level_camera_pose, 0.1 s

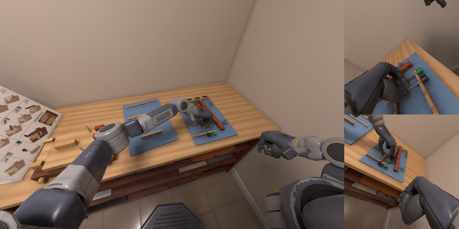R 364 441 223, 0 100 -1, -9 1 100, 0, tips 21 44 80, 17 48 124, 6 44 75, -10 40 66, -22 38 59. L 192 522 431, 24 97 6, -93 24 -26, 15, tips 15 -32 125, 24 -62 125, 6 -62 126, -10 -40 66, -22 -39 59. Base. Camera 573, 0 72 70, 100 0 0
R591610306500600499491501600000t500500500i500500500m500500500r500500500l500500500 L548631358524597506407524474015t500500500i500500500m500500500r500500500l500500500 B500500500

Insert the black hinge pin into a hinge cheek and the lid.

Rt500499500m500500499r500499500 L548635358524597507407524474014t500500499m500500499
